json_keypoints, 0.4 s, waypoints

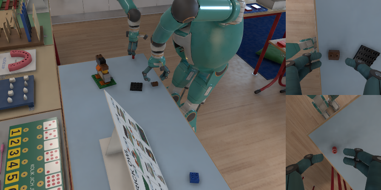R 317 -190 40, 1 -1 -100, 64 77 0, 44, tips 0 -31 129, 12 30 130, -12 30 130. L 331 101 37, 0 0 -100, 98 -18 0, 55, tips 0 37 134, 12 -35 136, -12 -36 136. Base. Camera 879 966 804, -37 -66 -65, -89 46 3
{"right": {"points": [316.0, -189.4, 160.0, 296.6, -214.4, 40.0, 337.5, -165.6, 40.1], "thumb": [0.0, -30.9, 129.2], "index": [11.5, 29.8, 130.5], "middle": [-11.5, 29.8, 130.2]}, "left": {"points": [330.8, 101.8, 157.2, 367.9, 94.5, 37.2, 293.9, 108.4, 37.1], "thumb": [0.0, 36.6, 134.0], "index": [11.5, -35.4, 135.7], "middle": [-11.5, -36.1, 135.8]}, "base": [0.0, 0.0, 0.000]}

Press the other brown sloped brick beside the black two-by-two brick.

{"right": {"points": [316.2, -189.4, 160.2, 296.6, -214.6, 40.2, 337.9, -165.6, 40.3], "thumb": [0.0, -31.1, 128.9], "index": [11.5, 30.9, 130.6], "middle": [-11.5, 30.9, 130.3]}, "left": {"points": [332.8, 101.4, 146.0, 364.5, 95.4, 26.0, 301.1, 107.1, 26.0], "thumb": [0.0, 30.6, 130.1], "index": [11.5, -30.4, 130.7], "middle": [-11.5, -30.1, 131.0]}, "base": [0.1, 0.1, 0.000]}
